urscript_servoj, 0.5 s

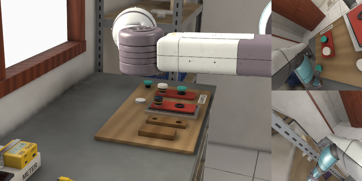R joints 47 140 -9 141 72 -99 -152, 467 -582 415, 65 -65 -39, -73 -67 -10, 119, tips 21 -14 152, 30 130 154, 6 130 155. L joints 121 -4 -89 83 108 -61 -84, 574 -402 81, 29 -33 -90, 90 41 15, 28, tips 24 -25 133, 24 -92 135, 9 -55 92. Torso joints 311. Camera 485 1124 535, 9 -94 -32, -99 -11 4
servoj([0.8223, 2.4432, -0.1535, 2.4644, 1.2605, -1.7195, -2.6519]) # right
rq_move(0) # right
set_thumb([0.021, -0.014, 0.152]) # right
set_index([0.030, 0.130, 0.154]) # right
set_middle([0.006, 0.130, 0.155]) # right
servoj([2.1103, -0.0766, -1.5612, 1.4539, 1.8878, -1.0602, -1.4579]) # left
rq_move(195) # left
set_thumb([0.024, -0.025, 0.133]) # left
set_index([0.024, -0.092, 0.135]) # left
set_middle([0.009, -0.055, 0.092]) # left
set_torso([0.311])

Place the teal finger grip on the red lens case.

servoj([0.8241, 2.4421, -0.1564, 2.4647, 1.2582, -1.7180, -2.6529]) # right
servoj([2.0430, -0.0800, -1.5658, 1.4483, 1.7795, -0.8408, -1.2377]) # left
set_index([0.025, -0.093, 0.135]) # left
